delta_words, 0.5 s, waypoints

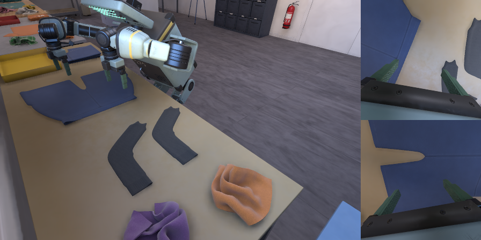R -650 484 1075, 0 100 0, 78 0 -63, 110. L -303 460 888, 0 100 0, 78 0 -62, 110. Base. Camera 626, 0 61 79, 100 0 0

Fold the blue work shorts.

R right 1 near 1 tipaway 0 L right 1 down 1 near 1 tipaway 0 B500493500
